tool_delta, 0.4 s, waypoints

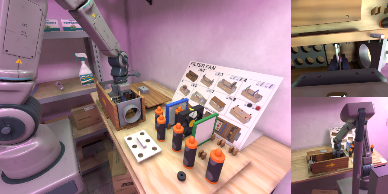R -123 320 605, 0 100 0, 49 0 -87, 14. Base. Camera 416, -2 42 91, 100 4 0

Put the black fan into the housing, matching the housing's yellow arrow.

R500500460500500500531 B500500500
